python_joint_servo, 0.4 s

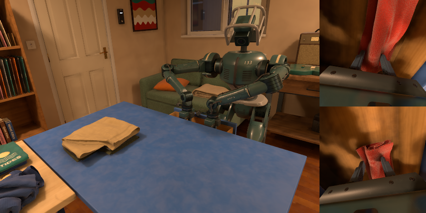R joints 88 46 -111 109 -99 69 -22, 418 -195 685, 1 0 -100, -100 5 -1, 47. L joints 92 6 -116 88 93 -64 -12, 424 -19 681, 0 1 -100, -100 5 0, 47. Torso joints 242. Base. Camera 1421 423 1311, -71 -59 -37, -62 78 -6
right.servo_j([1.539, 0.802, -1.943, 1.898, -1.735, 1.201, -0.384])
right.gripper.move(0.047)
left.servo_j([1.604, 0.104, -2.027, 1.534, 1.620, -1.125, -0.211])
left.gripper.move(0.047)
torso.move(0.242)
base.move(0.000, 0.000, 0.000)

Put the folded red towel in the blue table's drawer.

right.servo_j([1.548, 0.798, -1.970, 1.900, -1.736, 1.182, -0.380])
right.gripper.move(0.058)
left.servo_j([1.600, 0.104, -2.030, 1.540, 1.614, -1.120, -0.202])
left.gripper.move(0.058)
